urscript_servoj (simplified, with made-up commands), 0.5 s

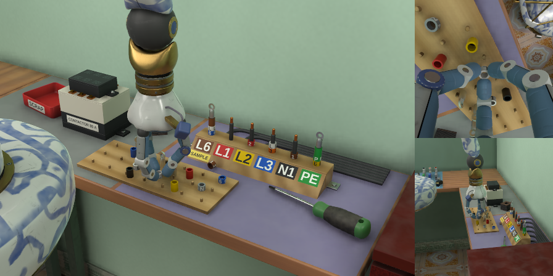R joints 4 41 6 127 -17 13 -113, 413 5 752, 0 0 -100, -64 77 0, 11, tips 0 -13 146, 11 7 146, -12 7 146. Torso joints 519. Base. Camera -151 -544 1243, 69 54 -48, 62 -78 1
servoj([0.0736, 0.7116, 0.0978, 2.2158, -0.2993, 0.2250, -1.9677])
rq_move(236)
set_thumb([0.000, -0.013, 0.146])
set_index([0.011, 0.007, 0.146])
set_middle([-0.012, 0.007, 0.146])
set_torso([0.519])
set_base([0.000, 0.000, 0.0000])

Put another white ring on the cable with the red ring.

servoj([0.1242, 0.6693, 0.0903, 2.0103, -0.1309, 0.4706, -1.8667])
rq_move(241)
set_thumb([0.000, -0.011, 0.147])
set_index([0.010, 0.007, 0.146])
set_middle([-0.011, 0.006, 0.145])
set_base([0.000, 0.000, 0.0001])
